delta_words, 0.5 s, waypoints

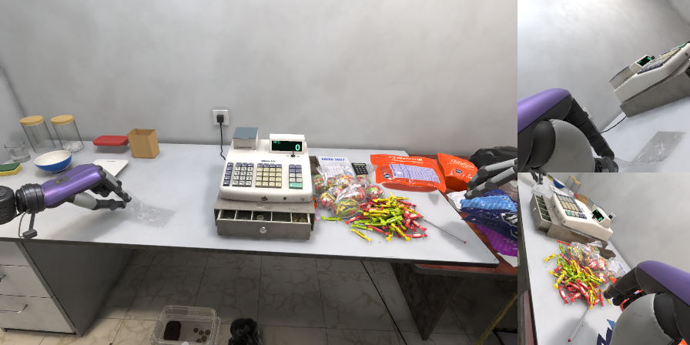R 731 518 623, -12 98 13, -65 -18 74, 168, tips 26 -19 216, 37 182 218, 7 183 219, -22 184 213, -49 181 180. L -496 608 799, 42 78 46, -53 62 -57, 0, tips 26 -68 218, 29 -93 221, 11 -79 109, -18 -75 98, -39 -73 89. Camera 681, 0 52 85, 100 0 0

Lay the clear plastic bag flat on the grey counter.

R right 0 tipaway 0t500500500i500500500m500500500r500500500l500500500 L left 20 down 30 near 6 tipnear 1t502486495i503516495m500500500r500500500l501500500
